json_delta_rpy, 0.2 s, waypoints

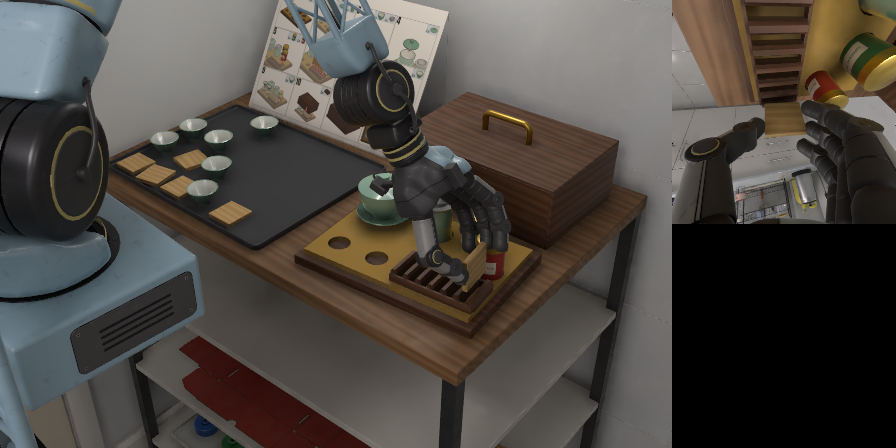R 610 -135 113, 27 -43 -86, 96 16 23, 52, tips 0 -37 176, 30 30 178, 0 38 179, -30 31 178. Base. Camera -198 -745 838, 56 62 -56, 73 -68 -3

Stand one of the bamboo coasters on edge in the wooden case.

{"arm": {"position": {"x": -1.8, "y": 0.2, "z": -11.6}, "grip": 0.25, "thumb": {"thumb_x": 0.0, "thumb_y": 5.4, "thumb_z": -1.0}, "index": {"index_x": 0.0, "index_y": 1.0, "index_z": 0.0}, "middle": {"middle_x": 0.0, "middle_y": -7.6, "middle_z": -1.1}, "ring": {"ring_x": 0.0, "ring_y": 0.6, "ring_z": 0.3}}, "base": {"forward": 0.7, "left": 0.0, "turn_left": 0.0}}
